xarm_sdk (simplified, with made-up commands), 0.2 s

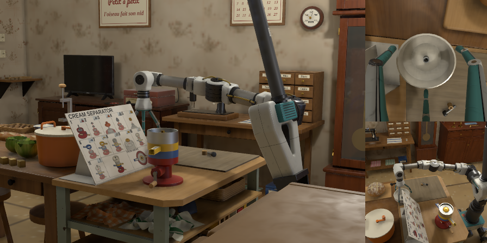R 829 -173 81, -1 0 -100, -38 -93 1, 175, tips 0 -97 199, 83 48 200, -84 48 200. Base. Camera -628 1770 526, 53 -83 -14, -84 -54 1
arm.set_servo_cartesian([828.7, -173.2, 81.0, 179.7, 0.2, -22.1])
arm.set_gripper_position(850)
arm.move_thumb(0.0, -96.9, 199.5)
arm.move_index(83.3, 48.3, 199.8)
arm.move_middle(-83.5, 47.8, 199.9)
base.move(0.0, 0.0, 0.0)

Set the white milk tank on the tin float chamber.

arm.set_servo_cartesian([828.5, -173.4, 78.1, 179.8, 0.2, -22.1])
arm.move_index(83.7, 47.8, 199.9)
arm.move_middle(-83.5, 47.7, 200.0)
base.move(0.0, 0.2, 0.0)
